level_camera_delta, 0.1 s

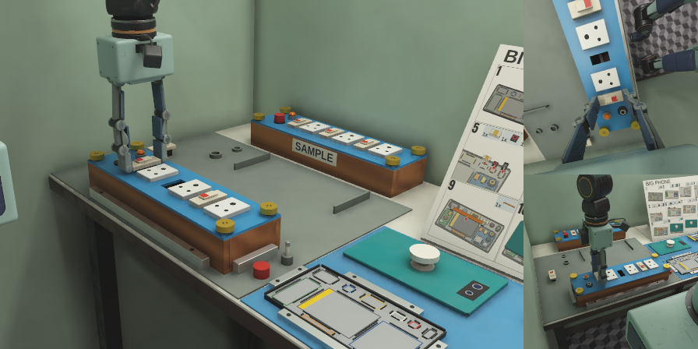R -181 317 844, 1 100 0, -73 1 -68, 51. Base. Camera 1200, 1 38 92, 100 -2 0

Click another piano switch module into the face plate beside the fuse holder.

R500515499500500500493 B500500500
